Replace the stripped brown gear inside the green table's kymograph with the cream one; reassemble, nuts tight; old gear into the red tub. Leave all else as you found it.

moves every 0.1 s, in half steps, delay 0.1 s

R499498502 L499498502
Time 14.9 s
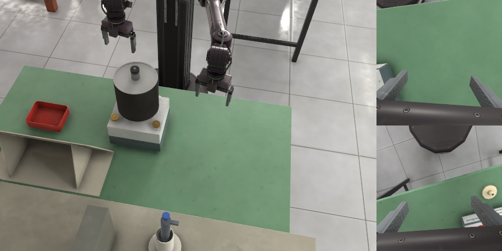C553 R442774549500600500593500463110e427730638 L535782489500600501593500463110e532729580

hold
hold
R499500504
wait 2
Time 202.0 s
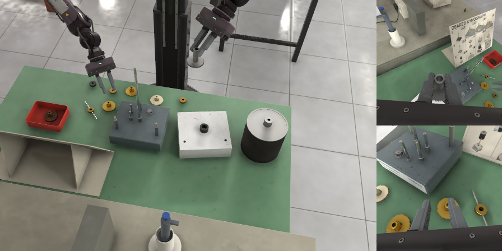C553 R436802514538564434413500450030e360704587 L514709472445564447431500572017e612678551

R609506536500466500500
R609506536500464500500e527532454
R606508534500466500500e531532450
R596512520500472500500e535536451
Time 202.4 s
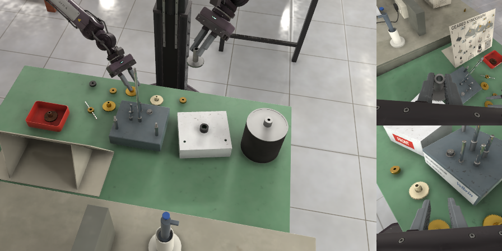C553 R461803521554564446430500429030e364712579 L514708472445564447431500572017e612678551

R581516507500480500500e538536453
R555516495500490500500
R529514491
R512506495
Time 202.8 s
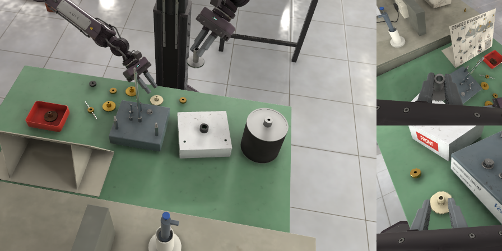C553 R476807521560565453439500421030e372719569 L514709472445564447431500572017e612678551

R503500500
hold
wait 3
R497500503
hold
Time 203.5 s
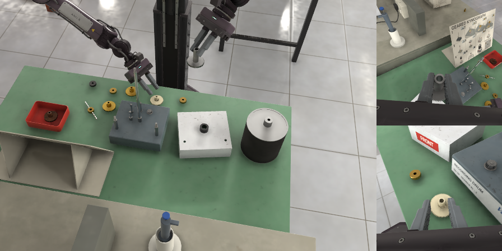C553 R477807521560565453439500421030e373721568 L514709472445564447431500572017e612678551

R497500503
hold
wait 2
R508510491
R516522482
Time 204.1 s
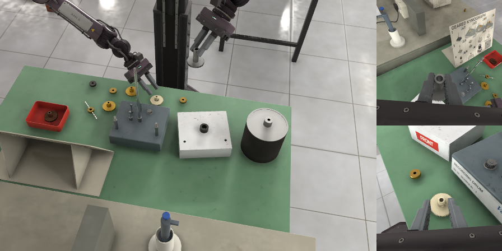C553 R477808520560565453439500421030e373720568 L514709472445564447431500572017e612678551

R519522482500500497500
R513516488
R507508495
hold
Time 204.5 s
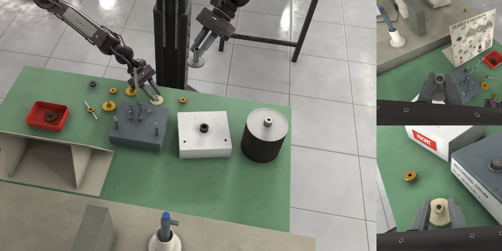C553 R481813516561564453439501421030e378724565 L514709472445564447431500572017e612678551

hold
R497498503500500500470
hold
hold
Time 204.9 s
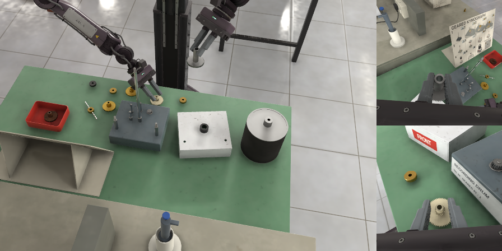C553 R481813516561564453439501421030e378724565 L514709472445564447431500572017e612678551

hold
hold
hold
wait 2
R499476502
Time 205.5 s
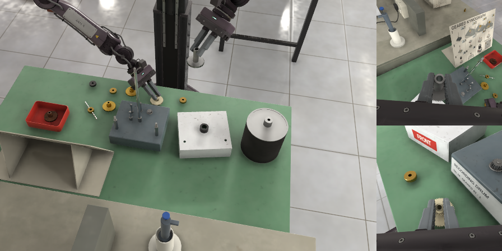C553 R481813516561564453439501421013e378724565 L514709472445564447431500572017e612678551

R497450497499504502500
R490428484500512500500
R484416470500520500500
R476412458500526500500
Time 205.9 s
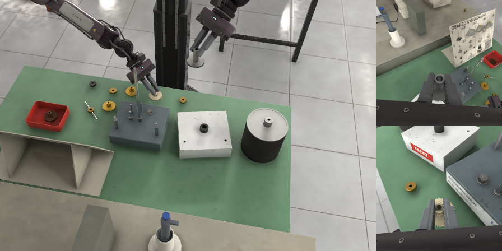C553 R479800514558564449434500425013e374720566 L514709472445564447431500572017e612678551

R469416447500532500500
R464428437498536499500
R463440430498536499500
R463462433501532498500e502488483
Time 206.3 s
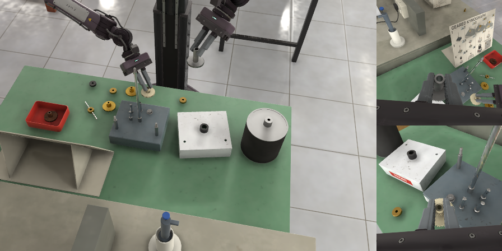C553 R472783501544564437417501444013e370715567 L514709472445564447431500572017e612678551

R467484440500526500500e507494480
R477506462500516500500
R491518486498508499500
R497514500
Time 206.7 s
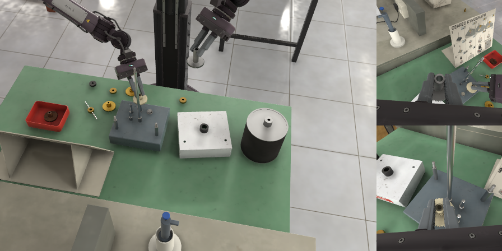C553 R466781490533564431409501458013e371714564 L514709472445564447431500572017e612678551

R499504504
hold
hold
hold
hold
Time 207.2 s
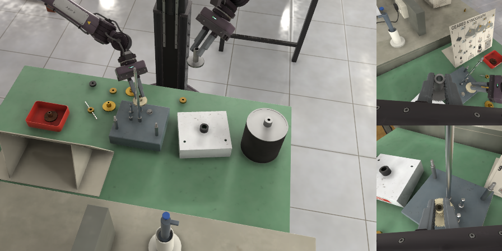C553 R466783490533564430409501459013e372715564 L514709472445564447431500572017e612678551

hold
R499502502
R497508503
R499510504
R500510503
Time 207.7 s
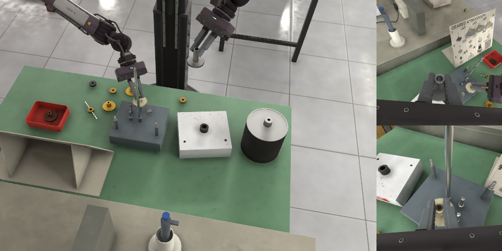C553 R466784490532564430409501459013e372716564 L514709472445564447431500572017e612678551

R500508503
R500508503
hold
hold
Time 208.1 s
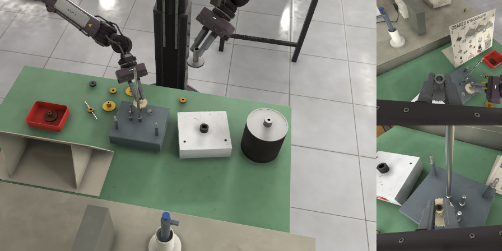C553 R466786490532564430409501459013e373716564 L514709472445564447431500572017e612678551

hold
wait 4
R499518502
R500536503
R500540503500500500500
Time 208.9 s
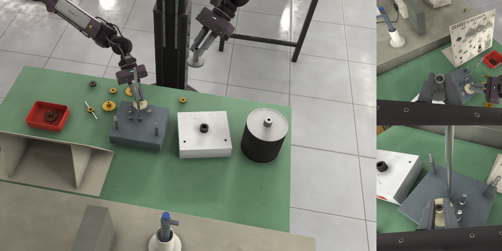C553 R466789490532564430409501459013e373717564 L514709472445564447431500572017e612678551

R500534503
R500526503502500501500
R500516503
R499508504
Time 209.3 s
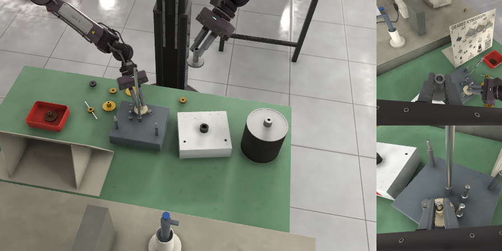C553 R466796490532564430409501459013e376720563 L514709472445564447431500572017e612678551

hold
hold
R499500502500500500517
hold
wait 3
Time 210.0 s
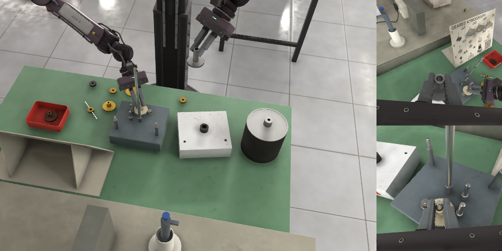C553 R466797490532564430409501459013e376721563 L514709472445564447431500572017e612678551

hold
hold
hold
R490486521
R481472540
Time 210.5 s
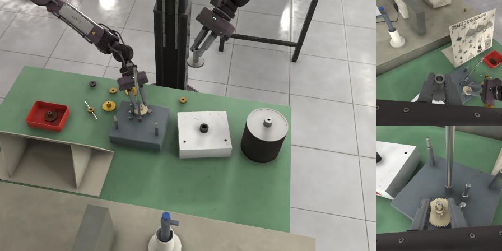C553 R466797490532564430409501459030e375720564 L514709472445564447431500572017e612678551

R471464552
R462466559
R443488556
R428512549500502500500
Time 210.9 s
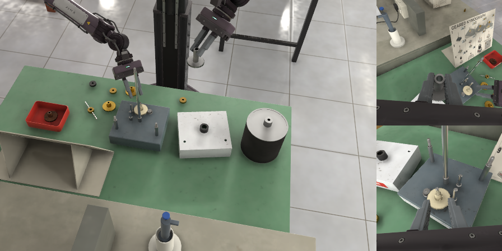C553 R460790501532564430409501459030e369715571 L514709472445564447431500572017e612678551

R419530544500504500500
R416538538499504502500
R416540536499504502500
R419542533500504500500e486478528
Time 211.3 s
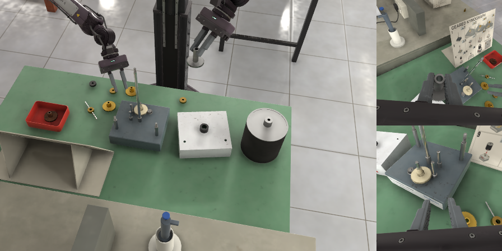C553 R443796510530564430408500461030e362709583 L514709472445564447431500572017e612678551

R435544517500504500500
R456540499
R482530487
R500518482
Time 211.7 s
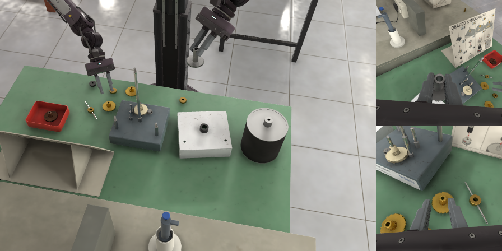C553 R429805514528564429407500463030e361707587 L514708472445564447431500572017e612678551

R505508488
hold
hold
hold
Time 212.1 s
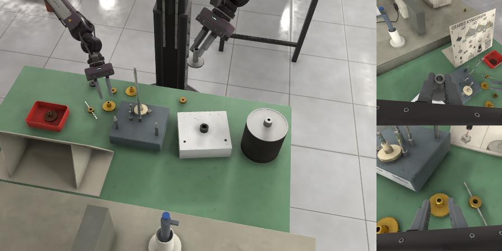C553 R429808511528564429407500463030e362709585 L514709472445564447431500572017e612678551

R505510491498502499500
R510522479
R511522478
R509516484
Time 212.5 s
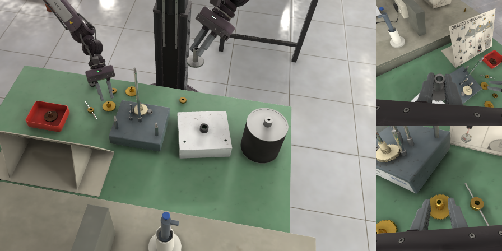C553 R430810509528564428407500464030e363711583 L514708472445564447431500572017e612678551

R504508493
R500500500499500502500
hold
R500498503500500500470
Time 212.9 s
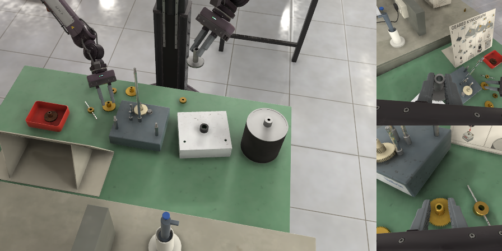C553 R431813506528564428407500464030e365713581 L514709472445564447431500572017e612678551

hold
hold
hold
hold
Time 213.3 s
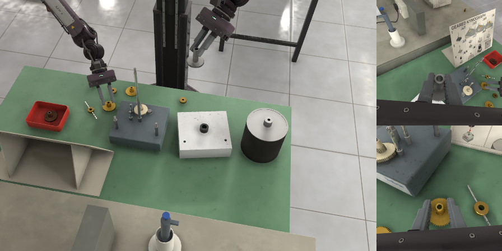C553 R431812507528564428407500464020e365713581 L514709472445564447431500572017e612678551

hold
hold
hold
R500474503
R503446503
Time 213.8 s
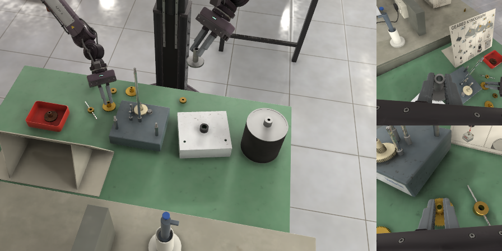C553 R431812507528564428407500464013e365713581 L514709472445564447431500572017e612678551

R517422499
R535408496500498500500
R550408488500496500500
R561416476e500486476
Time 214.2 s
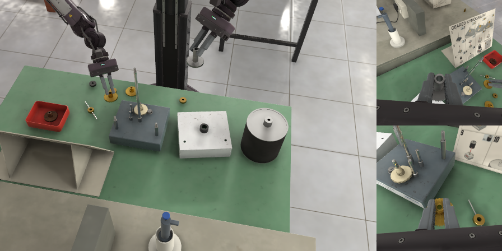C553 R436794506528564429407500463013e361706584 L514708472445564447431500572017e612678551

R568432456498496499500e511498451
R569448438
R565466437500496500500
R556480448500496500500
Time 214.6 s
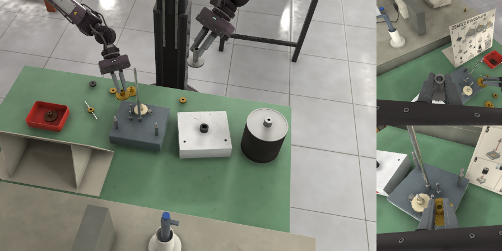C553 R451781494530564429408500461013e363706575 L514709472445564447431500572017e612678551

R533502468
R512518489
R502514501
R499504504
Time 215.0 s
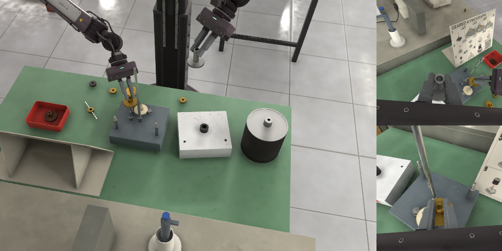C553 R457782487531564430408500460013e368709566 L514709472445564447431500572017e612678551

hold
hold
hold
hold
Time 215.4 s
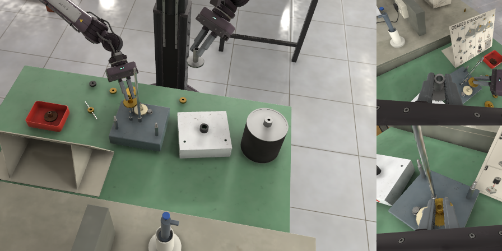C553 R457783488531564430408500460013e368710566 L514709472445564447431500572017e612678551

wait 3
R500502503
R500508503
R499510502500498500500
R499510502
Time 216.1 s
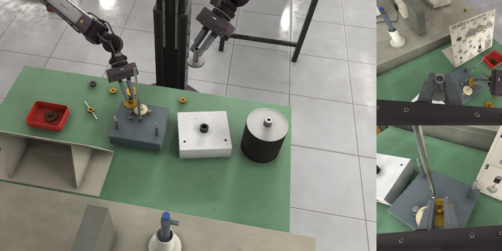C553 R457784488531564430409500459013e368711566 L514709472445564447431500572017e612678551

R500508503
R500506503
R499504502
hold
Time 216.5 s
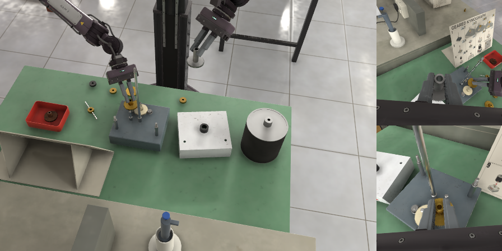C553 R457786488532564430409500459013e369711566 L514709472445564447431500572017e612678551

hold
hold
R499514504
R499530504
R500532503
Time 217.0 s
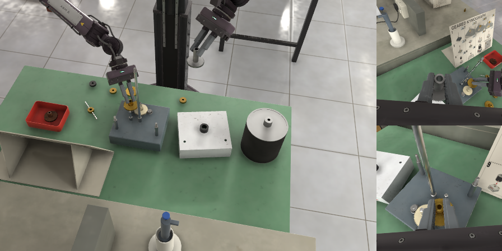C553 R457788488532564430409500459013e369712566 L514709472445564447431500572017e612678551

R499526502
R499518502
R500514503
hold
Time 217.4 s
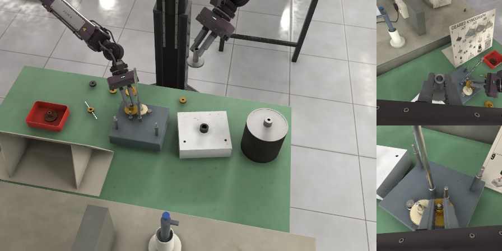C553 R457794488532564430409500459013e371715565 L514709472445564447431500572017e612678551

hold
R499502502500500500500
hold
hold
R499502502500500500517
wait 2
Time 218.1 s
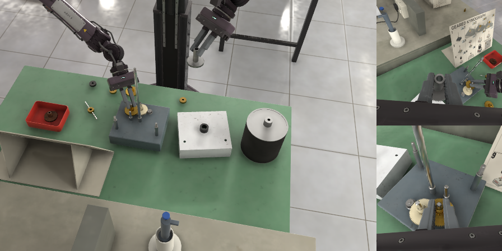C553 R457795488532563429409500459013e371715565 L514709472445564447431500572017e612678551

hold
hold
hold
hold
hold
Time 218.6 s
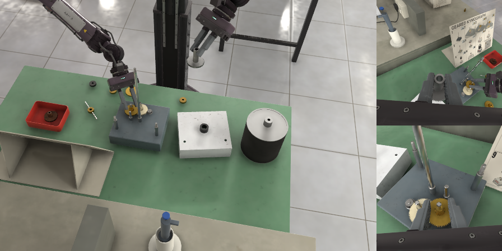C553 R457795487532564430409500459030e372716565 L514709472445564447431500572017e612678551

hold
R490486521
R480470541
R474464557
R473466567500498500500
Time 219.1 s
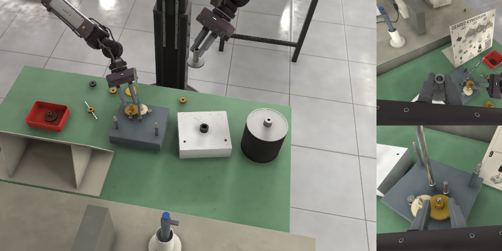C553 R455792492532564430409500459030e369713568 L514709472445564447431500572017e612678551

R474488578500492500500
R479516588500488500500
R482534591500484500500
R485542590500482500500e490490533
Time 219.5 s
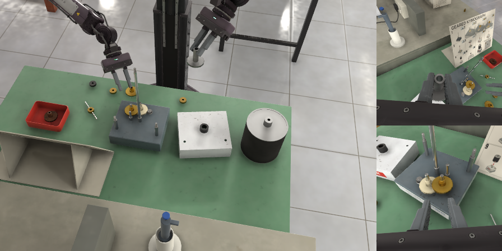C553 R450790509535564432411500454030e362708580 L514708472445564447431500572017e612678551

R485546590500482500500e492494527
R486546586500484500500e496500526
R493546569500486500500e502510513
R507544543500488500500
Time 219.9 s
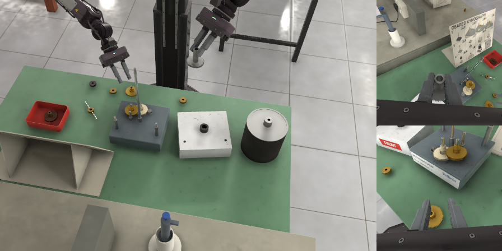C553 R447800529544564437418500443030e361707587 L514709472445564447431500572017e612678551

R515534513
R514520493500498500500
R508508491
hold
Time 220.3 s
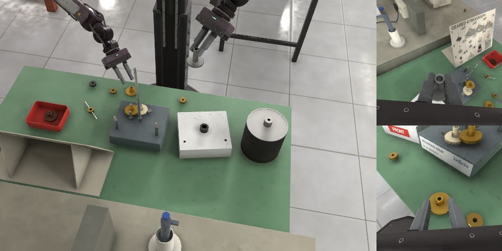C553 R449807533547564440421500438030e363711586 L514709472445564447431500572017e612678550

hold
hold
R508512491
R516524482
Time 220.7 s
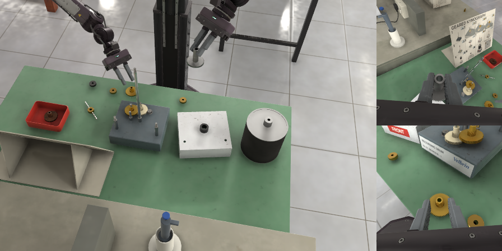C553 R450808532547564440421500438030e363711585 L514708472445564447431500572017e612678551

R516522482
R512516486
R507508495
hold
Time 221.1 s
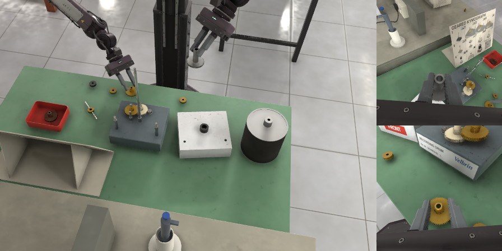C553 R453812528547564440421500438030e366716581 L514709472445564447431500572017e612678551

hold
R499500502500500500470
R499500502
hold
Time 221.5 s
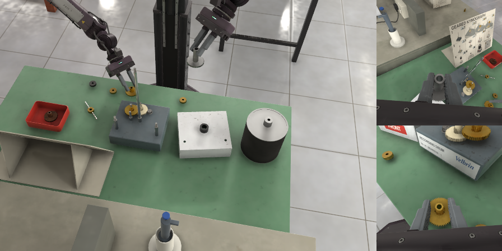C553 R453813528547564440421500438030e366716581 L514708472445564447431500572017e612678551

hold
hold
hold
hold
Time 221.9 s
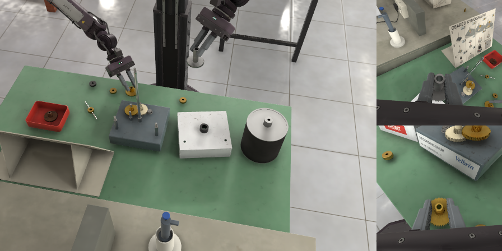C553 R453813528547564440421500438019e366716581 L514709472445564447431500572017e612678551

hold
hold
hold
R500476500
R500452497
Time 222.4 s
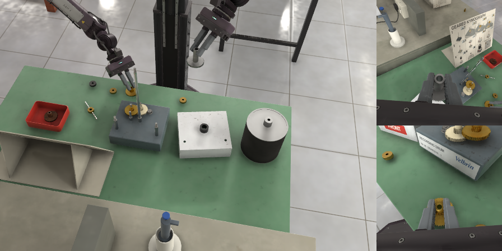C553 R453811528547564440421500438013e365715582 L514709472445564447431500572017e612678551

R503436481500498500500
R507430464500496500500
R512430444500496500500
R515436431500496500500
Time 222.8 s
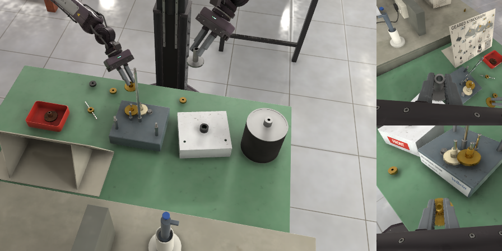C553 R454798522548565441422500437013e362709582 L514708472445564447431500572017e612678551

R515440428500494500500e499474465
R513440427498494499500e502474462
R512444423498496499500
R510452419500496500500
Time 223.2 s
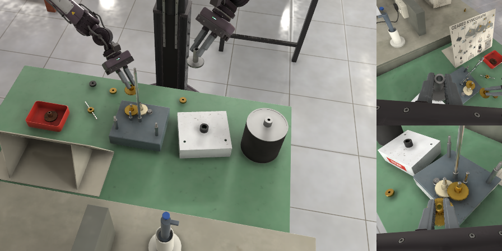C553 R457785505551564442425500434013e362703576 L514709472445564447431500572017e612678551

R505466415500494500500
R501478413
R500494423500496500500
R499508441
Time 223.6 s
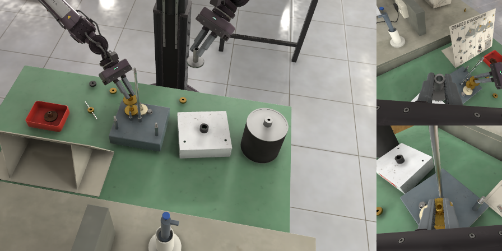C553 R458779485552564444427500431013e364701566 L514709472445564447431500572017e612678551

R498516466
R498518490
R499512502
hold
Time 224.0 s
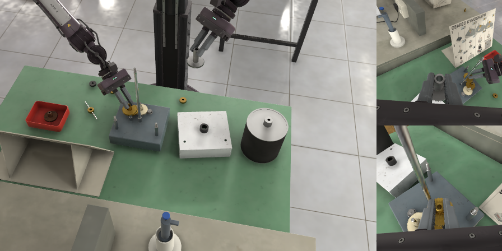C553 R458783479553565445428500431013e368703561 L514709472445564447431500572017e612678551

hold
hold
hold
hold
R499498504
